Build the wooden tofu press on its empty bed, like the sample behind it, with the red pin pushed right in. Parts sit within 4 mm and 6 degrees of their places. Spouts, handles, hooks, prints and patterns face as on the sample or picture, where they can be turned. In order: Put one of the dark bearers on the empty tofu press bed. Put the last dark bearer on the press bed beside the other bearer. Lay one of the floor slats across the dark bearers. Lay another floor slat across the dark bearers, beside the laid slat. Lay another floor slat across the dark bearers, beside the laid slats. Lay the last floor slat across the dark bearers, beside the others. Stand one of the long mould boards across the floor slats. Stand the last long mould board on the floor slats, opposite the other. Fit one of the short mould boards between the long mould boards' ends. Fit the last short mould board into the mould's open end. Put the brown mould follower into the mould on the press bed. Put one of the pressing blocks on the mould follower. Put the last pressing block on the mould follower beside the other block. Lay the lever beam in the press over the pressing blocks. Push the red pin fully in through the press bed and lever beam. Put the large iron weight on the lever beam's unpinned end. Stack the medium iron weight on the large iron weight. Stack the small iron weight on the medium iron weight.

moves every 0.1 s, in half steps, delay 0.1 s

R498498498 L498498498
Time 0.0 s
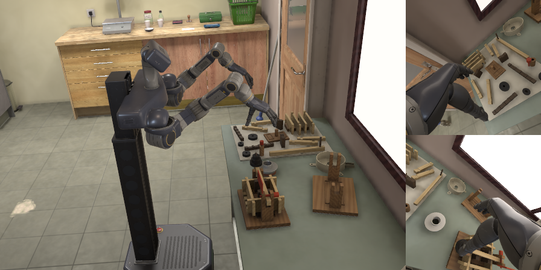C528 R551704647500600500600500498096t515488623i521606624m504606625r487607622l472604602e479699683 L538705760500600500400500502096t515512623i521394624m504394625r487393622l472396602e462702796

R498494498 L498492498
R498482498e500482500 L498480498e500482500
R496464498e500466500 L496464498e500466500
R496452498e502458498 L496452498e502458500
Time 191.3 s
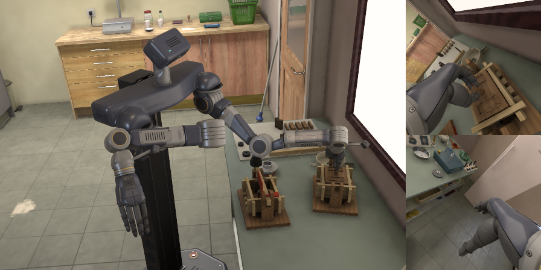C528 R441689478500600500534500406096t515488623i521606624m504606625r487607622l472604602e496651531 L628742608499600501472501404011t515466624i524440625m506440625r490457556l478459551e547707605

Li498506498
hold
L498500502
L498510502500502502500
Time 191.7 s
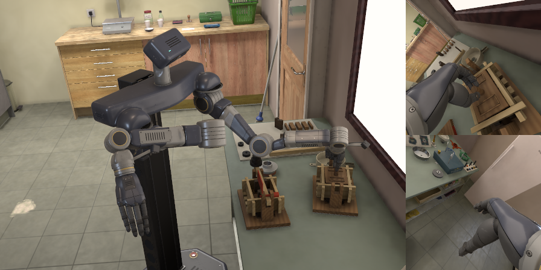C528 R441689478500600500534500406096t515488623i521606624m504606625r487607622l472604602e496651531 L628742608499600501473501404011t515466624i523440625m506440625r490457556l478459551e547707605

L496520502500502504500
L498526500
L498530500
L498530502
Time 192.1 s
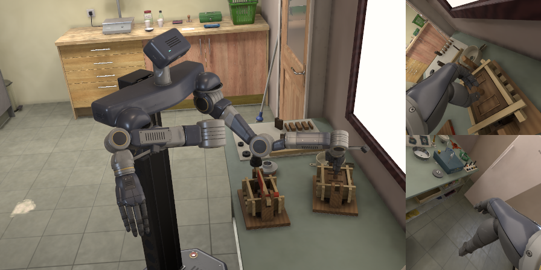C528 R441689478500600500534500406096t515488623i521606624m504606625r487607622l472604602e496651531 L628747608497600501472500404011t515466624i523440625m506440625r490457556l478459551e547708605

L498530502
L498524502
L496516502
L498510502
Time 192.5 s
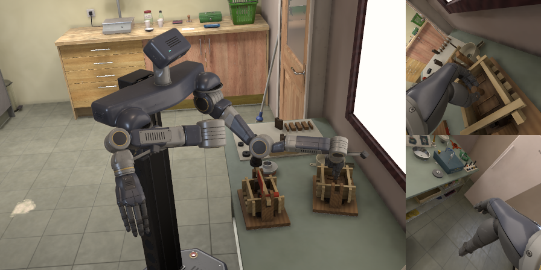C528 R441689478500600500534500406096t515488623i521606624m504606625r487607622l472604602e496651531 L628754608497600501472500404011t515466624i523440625m506440625r490457556l478459551e546709606

L498506502
hold
hold
hold
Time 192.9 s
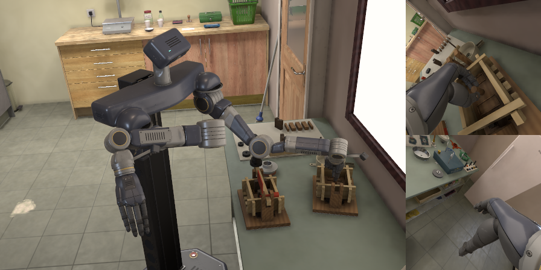C528 R441689478500600500534500406096t515488623i521606624m504606625r487607622l472604602e496651531 L628755608497600501472500404011t515466624i523440625m506440625r490457556l478459551e546710606

Lt500491497i500503499m500506497
Lt499500500i500501500m500501500
L498498502t500501500i500498500m500498500
Lt500502500i500497500m500497500
Lt500503500i500496500m500496500
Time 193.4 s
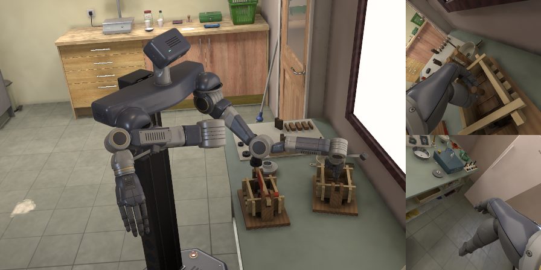C528 R441689478500600500534500406096t515488623i521606624m504606625r487607622l472604602e496651531 L628755608497600501472500404013t514467625i524440625m506439625r490457556l478459551e546710606

Lt500507500i500494500m500495500r500501502l500501501
Lr500503503l500502505
Lt501504500r500502506l500501504
Li500499501r500501504l500501503
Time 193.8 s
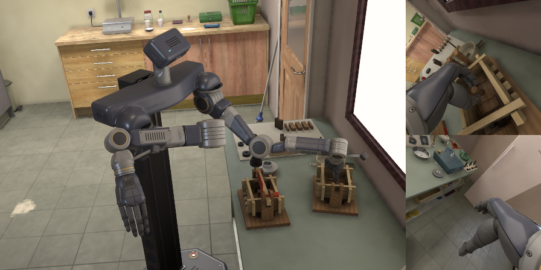C528 R441689478500600500534500406096t515488623i521606624m504606625r487607622l472604602e496651531 L628755608497600501472500404025t514473625i524434625m506433625r490458557l478460552e546710606

Ll501501504
Lr500500502l501501504
L498498502l501500504
Lr500500502l500500502
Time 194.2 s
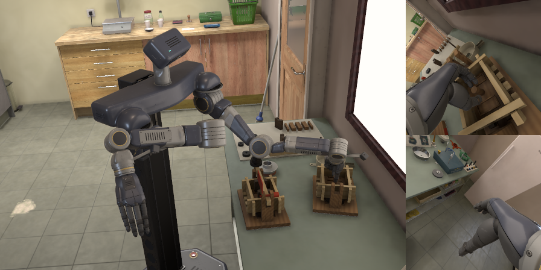C528 R441689478500600500534500406096t515488623i521606624m504606625r487607622l472604602e496651531 L628755608497600501472500404027t515474625i524432626m506433625r490459562l479461557e546710606

Lr500500502
L498492502r500500502
L498484502r500500502
L497464508
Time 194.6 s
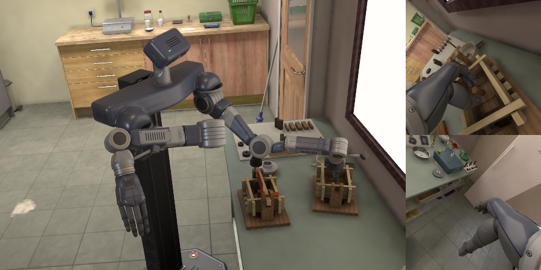C528 R441689478500600500534500406096t515488623i521606624m504606625r487607622l472604602e496651531 L628754608497600501472500404027t515474625i524433626m506433625r490460565l478461559e546710606

L499438516
L499424532
L501422556500502500500e512490505
L501428576498504502500
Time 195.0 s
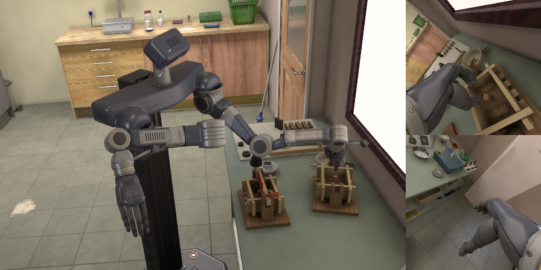C528 R441689478500600500534500406096t515488623i521606624m504606625r487607622l472604602e496651531 L628740613498600501471500404027t515474625i524433626m506433625r490460566l478461559e547708606

L502440589495506506500
L503454597495508508500
L503464601495508506500
L501472602495510506500
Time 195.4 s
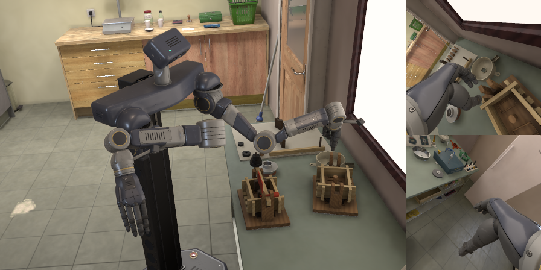C528 R441689478500600500534500406096t515488623i521606624m504606625r487607622l472604602e496651531 L630728633494600498467496406027t515474625i524433626m506433625r490460566l478461559e551707612

L497480604495510506500
L493486606498510504500
L491494606498510502500
L489500605496510502500
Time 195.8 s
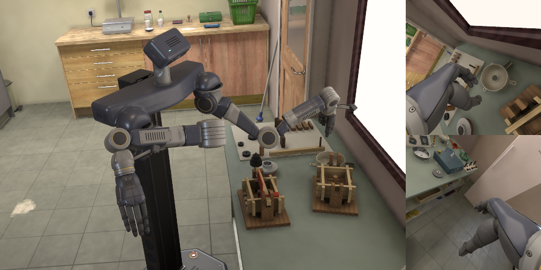C528 R441689478500600500534500406096t515488623i521606624m504606625r487607622l472604602e496651531 L629724657490599495460492409027t515474625i524433626m506433625r490460566l478461559e555708621

L487504605496510502500
L483508605498510502500
L481512605500512500500
L481516603500512498500
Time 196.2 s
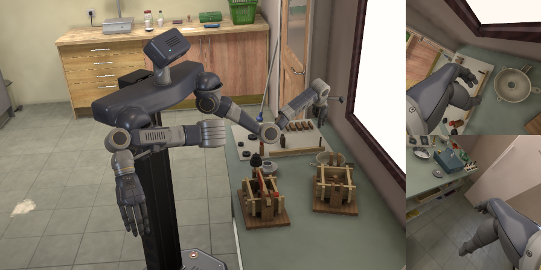C528 R441689478500600500534500406096t515488623i521606624m504606625r487607622l472604602e496651531 L627726680487599494453488413027t515474625i524433626m506433625r490460566l478461559e557709632

L479518601498512498500
L477518600500514496500
L477520600501514494500
L475522598501514494500
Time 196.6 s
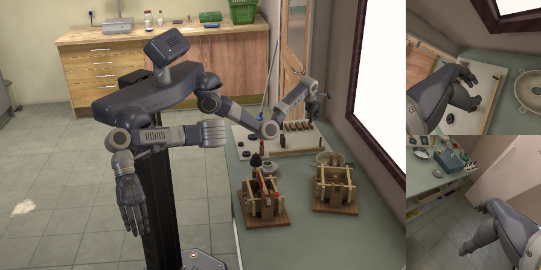C528 R441689478500600500534500406096t515488623i521606624m504606625r487607622l472604602e496651531 L623731703489599494444489418027t515474625i524433626m506433625r490460566l478461559e557711643

L471522598503514494500e494504544
L467524597503516492500
L467524595503516492500
L463524595505516490500
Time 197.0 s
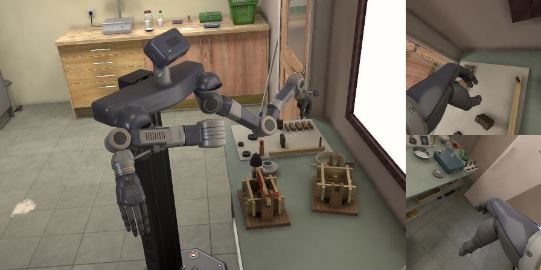C528 R441689478500600500534500406096t515488623i521606624m504606625r487607622l472604602e496651531 L617736725493600496434492425027t515474625i524433626m506433625r490460566l478461559e556712654

L461526595505516490500
L458528593505518490500
L454528588505518488500
L450530588507518489500
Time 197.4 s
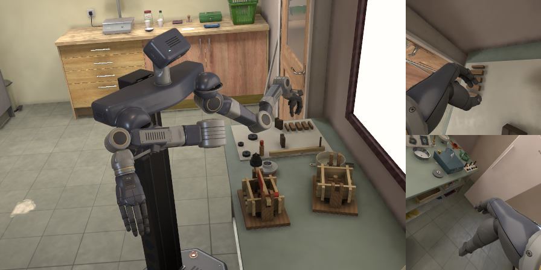C528 R441689478500600500534500406096t515488623i521606624m504606625r487607622l472604602e496651531 L610743747499600500424499435027t515474625i524433626m506433625r490460566l478461559e552712667

L448532586507518489500
L446532584507518489500
L447532582509518489500
L456534564507516491500
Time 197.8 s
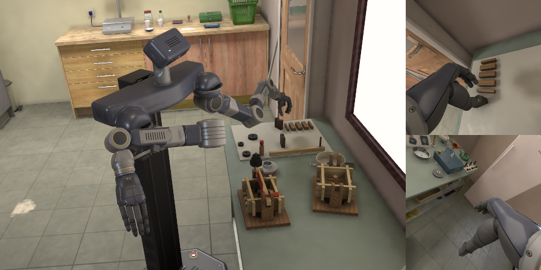C528 R441689478500600500534500406096t515488623i521606624m504606625r487607622l472604602e496651531 L599750766508600504416509446027t515474625i524433626m506433625r490460566l478461559e545711680

L472538540505512494500
L486528519504506496500
L494512503
L498502498
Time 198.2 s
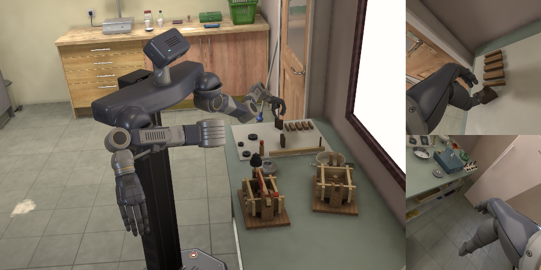C528 R441689478500600500534500406096t515488623i521606624m504606625r487607622l472604602e496651531 L594757774512599506413514453027t515474625i524433626m506433625r490460566l478461559e539709689

hold
hold
hold
hold
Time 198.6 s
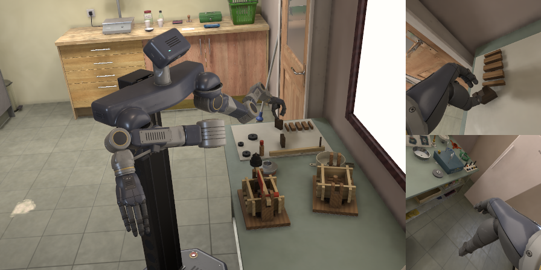C528 R441689478500600500534500406096t515488623i521606624m504606625r487607622l472604602e496651532 L595758774512599506413514453027t515474625i524433626m506433625r490460566l478461559e539709689

hold
hold
L496506498500496500500t500502500i500498500m501498500
L496516498500492500500
L498524500
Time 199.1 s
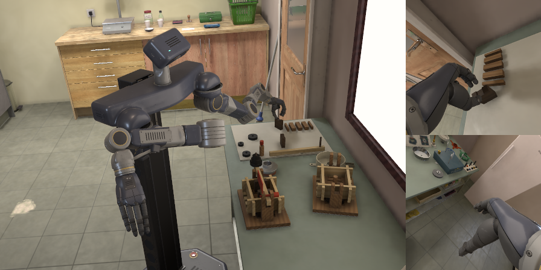C528 R441689478500600500534500406096t515488623i521606624m504606625r487607622l472604602e496651532 L594759774512599507414514451029t515475625i524432626m506432625r490460566l478461559e539710688

L498528500m500499500
L496526500
L496520500
L498510500
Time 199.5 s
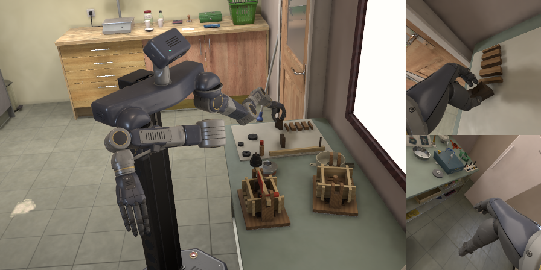C528 R441689478500600500534500406096t515488623i521606624m504606625r487607622l472604602e496651532 L594765774512599507415514450031t515476625i524431626m507430625r490460566l478461559e538711688

hold
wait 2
L496498500t500494500i500506500m500505500
hold
Lt500494500i500506500m500505500
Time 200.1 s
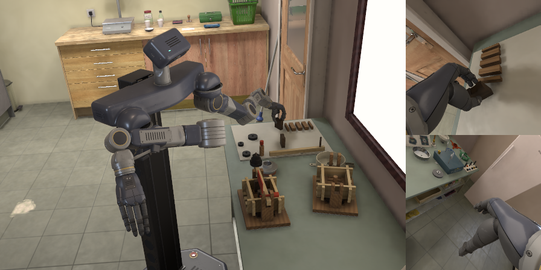C528 R441689478500600500534500406096t515488623i521606624m504606625r487607622l472604602e496651532 L595766774512599507415514450029t515475625i524432626m506431625r490460566l478461559e538711688

Lt500495500i500507500m500505500
Lt500496500i500506500m500505500
Lt500500499i500502500m500505500
Lt500495499i499504499m500502499
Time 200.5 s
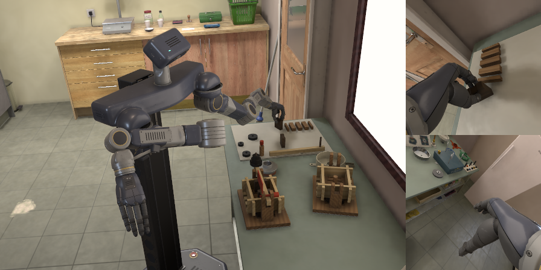C528 R441689478500600500534500406096t515488623i521606624m504606625r487607622l472604602e496651532 L594766774512599507415514450017t515470625i524439626m507438626r490460566l478461559e538711688

Lt501487496i499507497m499504497r500500498l500499498
Lt502479493i498510496m499507496r500500497l501500497
Lt502478492i498511496m499508496l501499497
L498492500t503479493r500500497l501499497
